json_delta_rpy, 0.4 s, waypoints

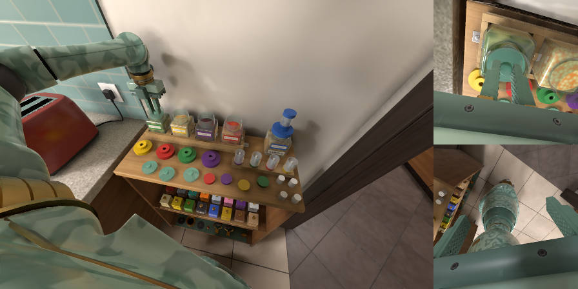R 299 -340 324, 0 -1 -100, -49 -87 1, 110. L 468 478 122, 0 1 -100, 28 -96 -1, 17. Base. Head 27 48. Camera 148 36 462, 59 31 -74, 46 -89 0

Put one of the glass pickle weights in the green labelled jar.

{"right": {"position": {"x": -0.2, "y": -0.1, "z": -0.1}}, "left": {"position": {"x": -0.3, "y": 0.7, "z": -0.5}, "grip": 0.29}, "base": {"forward": -0.1, "left": 0.1, "turn_left": 0.0}, "head": {"pan": -0.1, "tilt": 0.0}}
